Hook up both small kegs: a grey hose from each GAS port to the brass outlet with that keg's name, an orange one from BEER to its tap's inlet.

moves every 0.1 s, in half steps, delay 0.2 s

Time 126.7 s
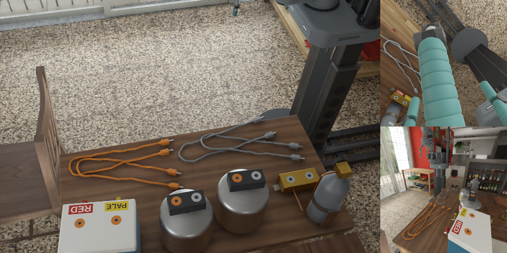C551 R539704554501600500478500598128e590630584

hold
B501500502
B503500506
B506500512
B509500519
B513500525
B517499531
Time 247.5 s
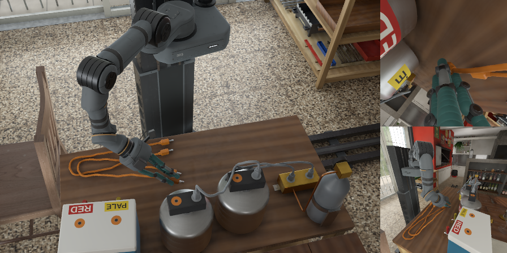C551 R492801438570570490429571501021e443690451

R524420505495476531500
R525420504495476531500
R525422504497476530500
R526424501496474528500
R530424499494474529500
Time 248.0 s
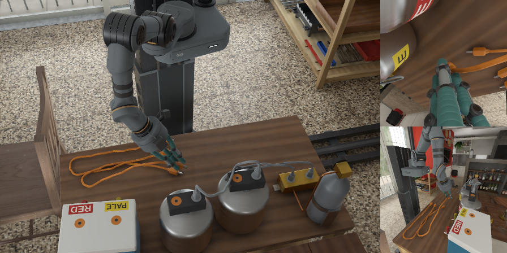C551 R497779439548588498414547482021e465658457

R533424497493474527500
R535426496493474527500
R538428494491474528500
R542430489491472528500
R546434484490472527500
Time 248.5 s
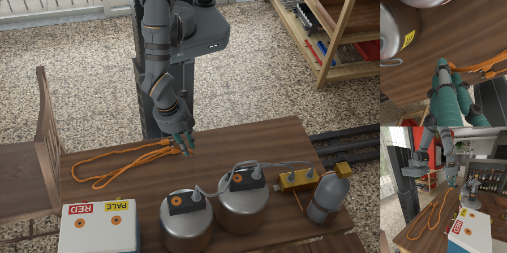C551 R505759439524597501412522458021e486639474

R550438478487474526500
R554444473485474525500
R561452469485472525500
R564462463484472524500
R567474456483474522500
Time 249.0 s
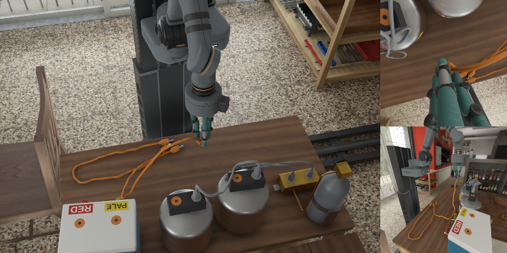C551 R517742434501600492423496436021e503634486

R567488452482474520500
R564500451479474519500
R560518448476474519500
R552532451473474518500
R536542463473476518500
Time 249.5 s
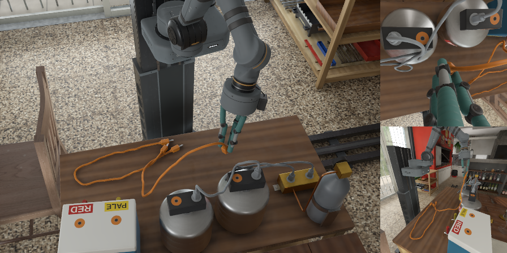C551 R535736423485596475445471422021e520636485

R520542479474478515500
R510526494482486508500
hold
R499502503500498500500
hold
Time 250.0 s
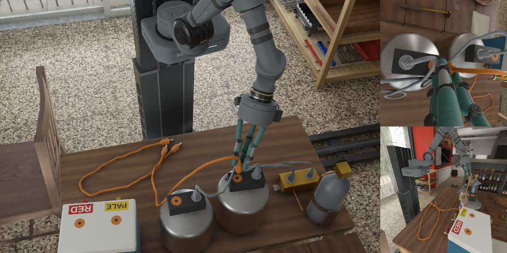C551 R543745414479585452466447422021e533641483

hold
hold
hold
hold
hold
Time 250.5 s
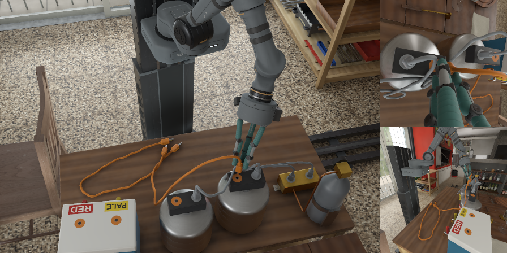C551 R543745415480585452466447422021e532640483

hold
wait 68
R500500500500498500500
R499502498500488500500
R498504497501476502500
R496504498501470502500
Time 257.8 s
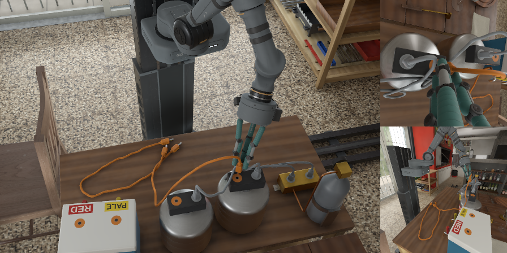C551 R543745415480585452467448422021e532640483

R496506500500468500500
R497508502500468500500
R498506501500472500500
R498504501500482500500
hold
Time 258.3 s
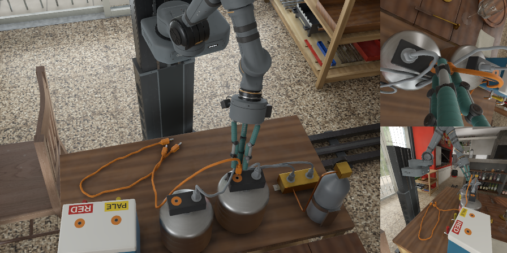C551 R542747415493585448488448416021e526638484

hold
hold
hold
hold
hold
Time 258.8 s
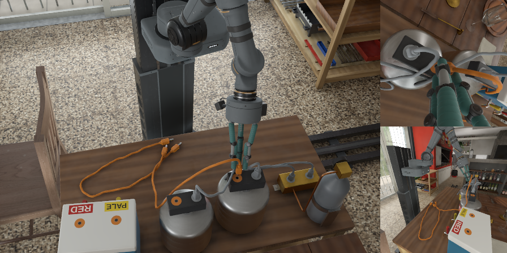C551 R542747415497585448495448415021e523638484

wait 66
R500506500
R499512498
R497514499
R497514499
R500514500
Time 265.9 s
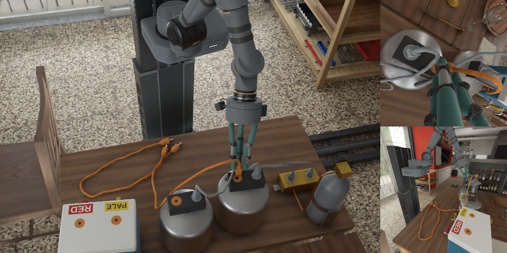C551 R542748415497585448495448415021e523638483

R503514501
R502516499
R500514500
R500510500
hold
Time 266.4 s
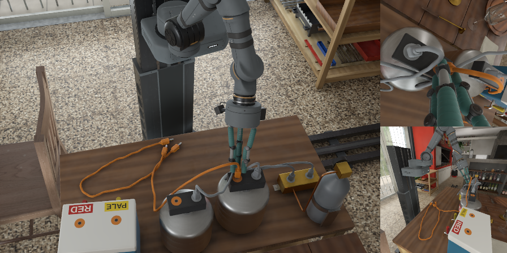C551 R542752415497585448495447415021e524640480

hold
R502508499
hold
hold
hold
hold
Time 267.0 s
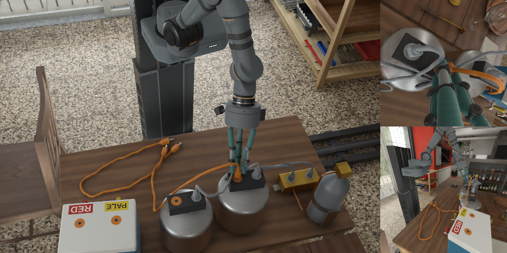C551 R542753415497585447495447415021e524641480

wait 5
R500490500
R500474500
R500462500
R501460502
R503476501
hold
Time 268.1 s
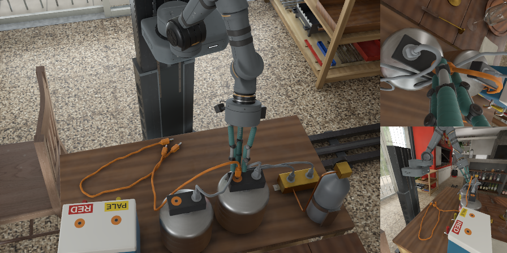C551 R542749415497585448495448415021e523638483

hold
hold
hold
hold
hold
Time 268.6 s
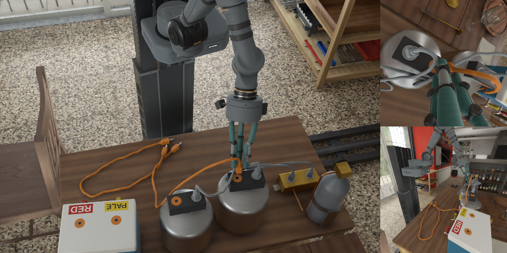C551 R542746415497585448495448415021e523637485

hold
hold
hold
hold
hold
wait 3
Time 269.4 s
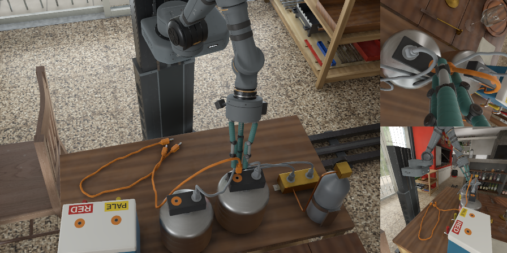C551 R542746415497585448495448415021e523637485

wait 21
R498510501499500503500
R498522501496500505500
R500522500
R503516501
R500514500
R500514500
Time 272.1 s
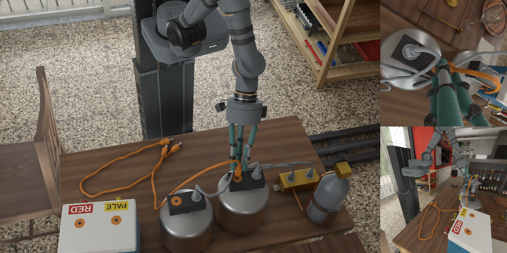C551 R542749415495584446496446416021e524639482

R502514499
R500514500
R500510500
hold
hold
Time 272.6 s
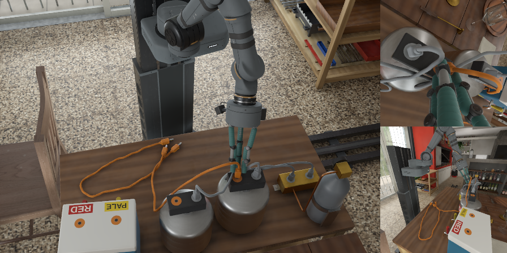C551 R542752415496584446496445416021e525641480

hold
hold
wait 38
R499512498
R498516497503500501500
R498520497
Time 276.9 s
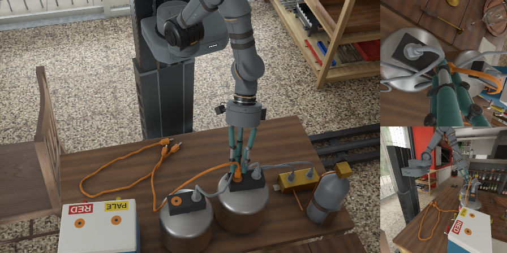C551 R542752415496584446496445416021e525641480

R499522494503500501500
R499522494
hold
hold
hold
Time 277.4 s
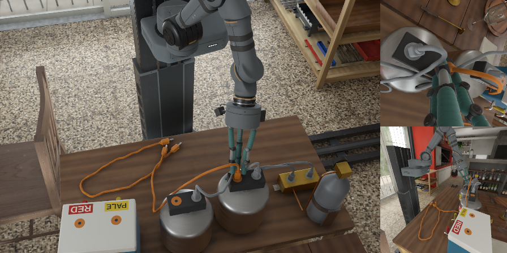C551 R542754415496584446496445416021e526642479

hold
hold
hold
R499516494504500502500
hold
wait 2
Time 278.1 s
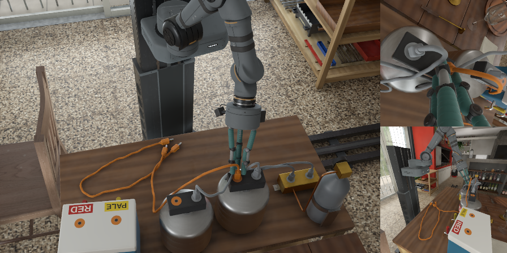C551 R542754415496584446496446416021e526642479

hold
hold
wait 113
R498516497
hold
hold
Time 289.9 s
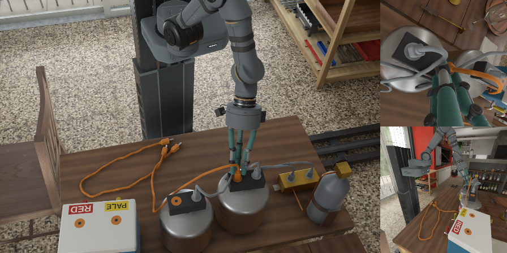C551 R542754415495584446496446416021e526642479

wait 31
R498512497
hold
R498516497
R498520497
R497522495
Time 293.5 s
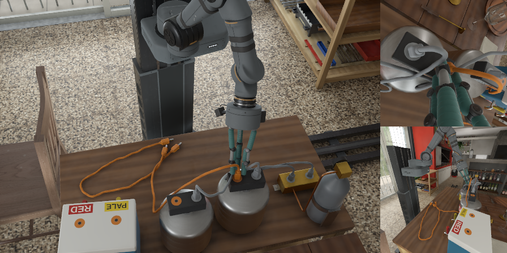C551 R542754415495584446496446416021e526642479

R499524494
hold
R499520494
R498512497
R497504499501500502500
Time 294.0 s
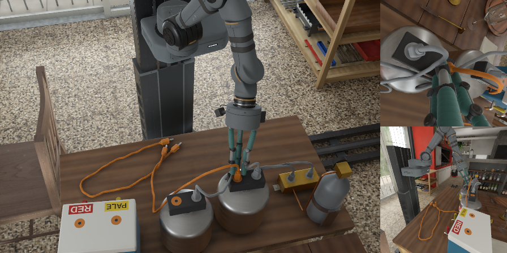C551 R542755415495584446496446416021e526643478

R498498501
R498492501
R499492503498500501500
hold
hold
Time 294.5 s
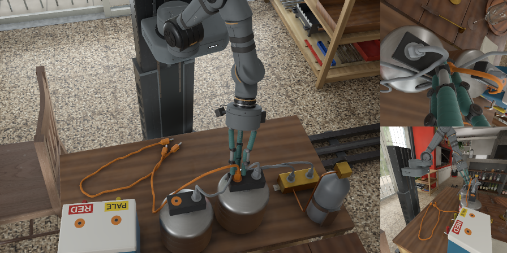C551 R542755415495585447496447415021e526642479

hold
hold
hold
hold
hold
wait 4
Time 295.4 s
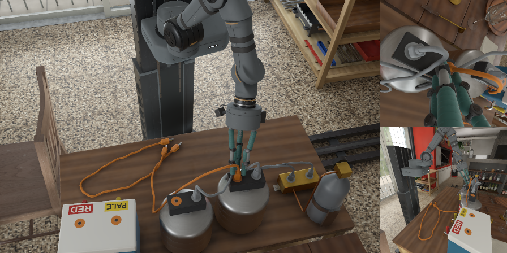C551 R542755415495584447496446416021e526642479

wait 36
R497504499
R498514497500502500500
R499522494500514500500
R500526493503522501500
R499526494504506502500
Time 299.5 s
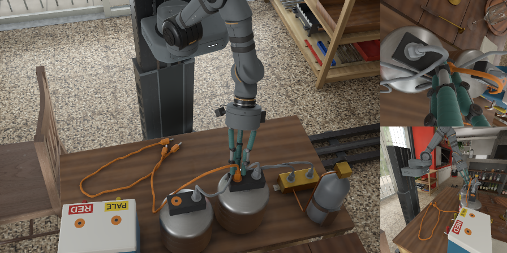C551 R542755415495584446494446416021e526643478

R496526493504480502500
R493524492504466500500
R495524491505470501500
R498524492505494501500
R500526493505518501500
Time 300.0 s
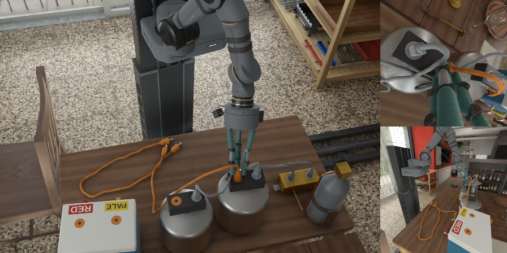C551 R542755415500583445501445417021e525643478

R500526493505532501500
R500526493505530501500
R499526494504506500500
R496524493504484500500
R495514496504482500500
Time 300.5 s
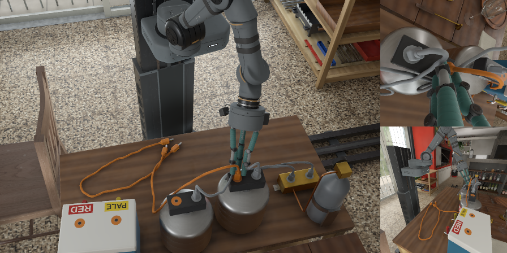C551 R542755415490583446488445417021e529644478

R497504499503492501500
R498498501
R499494503499500503500
R499492503
hold
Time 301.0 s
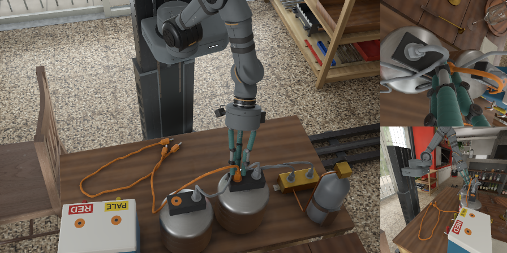C551 R542755415495584446496446416021e526642479

hold
hold
hold
hold
hold
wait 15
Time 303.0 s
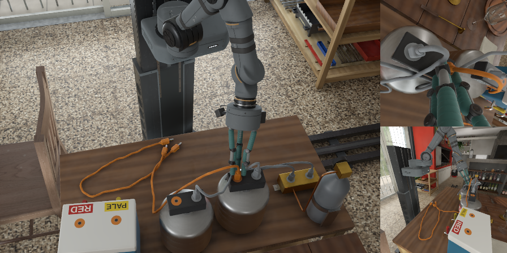C551 R542755415495584446496446416021e526642479

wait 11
R498496501498500501513
R498498501500500500500
hold
hold
R501504502
hold
hold
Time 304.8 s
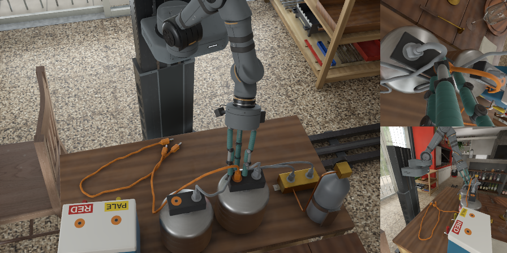C551 R541754414495584446495446416034e526642479

hold
R502476515
R502454531
R495450542510504501497
R485460546519508501500
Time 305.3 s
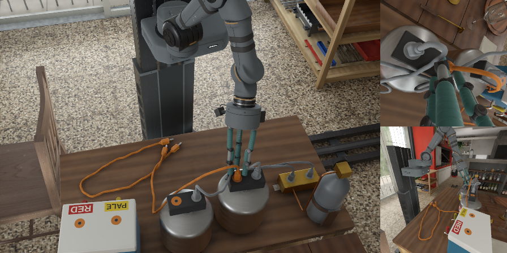C551 R542753416495584446496446416034e525641480

R483470547523508500500
R462490555528510500500
R439510566534514499500
R424530568536518498500
R421542563537518497500
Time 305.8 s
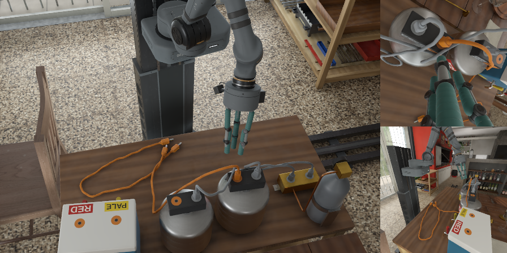C551 R537744428492591460491459409031e520634492

R424552556537518497500
R424556552535520496500
R423558550533522492500
R424558549532522491500
R427562545532522491500
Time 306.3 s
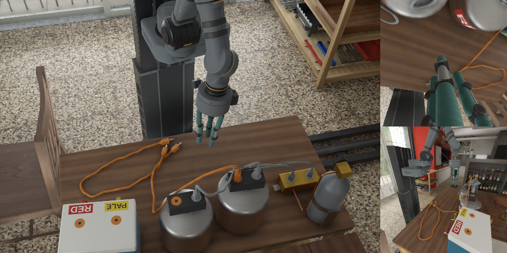C551 R517755444491599492474490404031e509635484

R429564544531522489500
R432564542529522486500
R435566543526524485500
R439570543525524483500
R444572542524522481500
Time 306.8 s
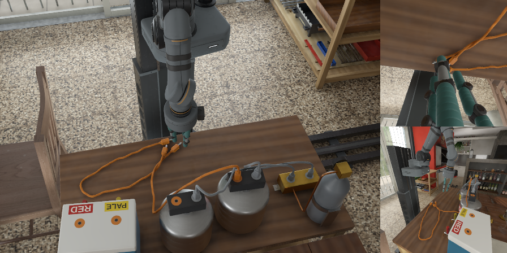C551 R497772457502597522455521413031e493646465

R454576541522522478500
R467580538521522476500
R484568528520520474500
R498552520518518475500
R503530510511512484500
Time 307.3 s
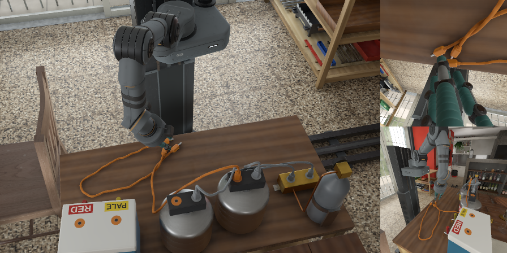C551 R484792468527587541445549432031e467670449

R502512503
hold
R500498500498500501500
R501500502
R513516511498502501500
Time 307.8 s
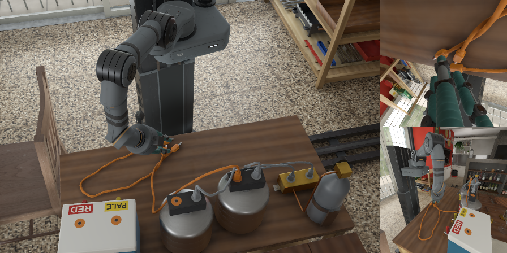C551 R484800471542579546446562442031e457683447

R529536525
R534546531500502500500
R527548526
R518540519
R510530513
